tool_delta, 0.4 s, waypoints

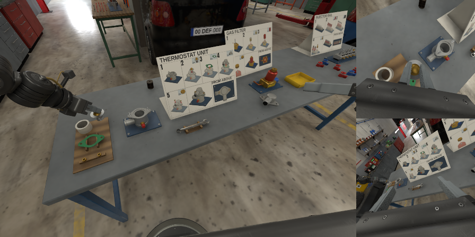R 359 220 308, -61 38 70, 79 36 49, 110. L -334 402 412, 25 83 50, 89 0 -45, 21. Base. Head -7 48. Camera 1432, 0 74 67, 100 0 0

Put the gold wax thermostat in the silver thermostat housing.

R500500500 L549616515500500500496 E500499
